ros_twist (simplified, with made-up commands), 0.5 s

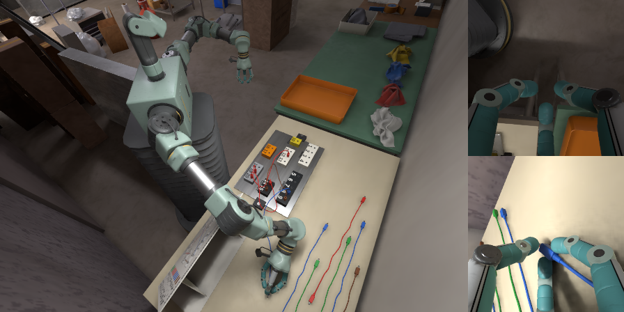R 332 -667 17, -49 -70 -52, 30 43 -85, 17, tips 0 -18 147, 14 7 146, -14 7 146. L 388 425 167, -1 -4 -100, 9 100 -4, 23, tips 0 20 147, 17 -10 146, -17 -10 146. Base. Camera 292 -728 947, -3 60 -80, 99 -9 -10

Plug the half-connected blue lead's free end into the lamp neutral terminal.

right_twist: {linear: {x: 0.000, y: -0.001, z: -0.001}, angular: {x: 0.00, y: 0.00, z: 0.00}}
right_gripper: {position: 0.000}
right_thumb: {thumb_x: 0.000, thumb_y: 0.000, thumb_z: 0.000}
right_index: {index_x: -0.002, index_y: 0.002, index_z: 0.000}
right_middle: {middle_x: 0.001, middle_y: 0.002, middle_z: 0.000}
left_twist: {linear: {x: 0.000, y: -0.001, z: 0.000}, angular: {x: 0.00, y: 0.00, z: 0.00}}
left_gripper: {position: 0.023}
left_thumb: {thumb_x: 0.000, thumb_y: 0.000, thumb_z: 0.000}
left_index: {index_x: 0.000, index_y: 0.000, index_z: 0.000}
left_middle: {middle_x: 0.000, middle_y: 0.000, middle_z: 0.000}
cmd_vel: {linear: {x: 0.000, y: 0.000}, angular: {z: 0.000}}
